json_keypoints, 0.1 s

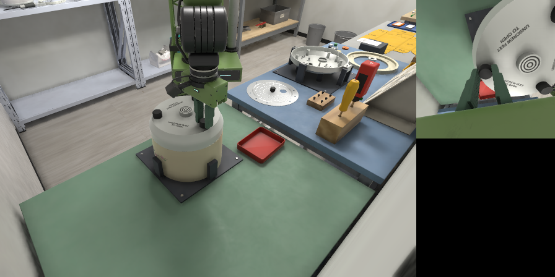R 826 4 181, 0 0 -100, -75 -67 0, 25. Base. Camera 1347 -14 585, -75 4 -66, 5 100 0
{"arm": {"points": [825.9, 4.4, 301.4, 842.4, 19.4, 181.4, 809.1, -10.4, 181.4]}, "base": [0.0, 0.0, 0.000]}

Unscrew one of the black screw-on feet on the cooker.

{"arm": {"points": [826.2, 4.4, 301.4, 834.3, 19.8, 181.3, 817.7, -11.1, 181.4]}, "base": [0.1, -0.1, 0.000]}
